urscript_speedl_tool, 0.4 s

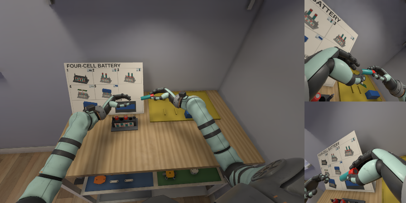R 12 411 466, -98 19 -7, -7 2 100, 11, tips 12 27 104, 18 50 106, 3 51 105. L -97 408 424, 99 0 10, 10 0 -99, 23, tips 13 -22 105, 18 -57 105, 4 -57 105. Base. Head -26 40. Camera 609, 2 69 72, 100 -3 0

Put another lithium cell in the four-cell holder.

speedl(in_tool([0.021, -0.073, 0.062, 0.06, 0.43, -0.06]), a=5) # right
rq_move(255) # right
set_thumb([0.000, 0.000, 0.000]) # right
set_index([0.000, 0.000, 0.000]) # right
set_middle([0.000, 0.000, 0.000]) # right
speedl(in_tool([-0.001, -0.001, 0.000, 0.00, 0.00, 0.00]), a=5) # left
rq_move(183) # left
set_thumb([0.000, 0.000, 0.000]) # left
set_index([0.000, 0.000, 0.000]) # left
set_middle([0.000, 0.000, 0.000]) # left
set_base([0.000, 0.000, 0.000])
set_head([0.00, 0.00])
